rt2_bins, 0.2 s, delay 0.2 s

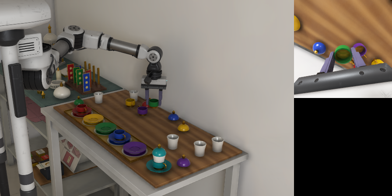R 783 -2 848, 0 0 -100, -73 69 0, 46. Base. Camera -272 -1380 1555, 55 75 -37, 81 -59 1

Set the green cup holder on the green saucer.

0 110 129 130 128 127 70 161 128 128 128
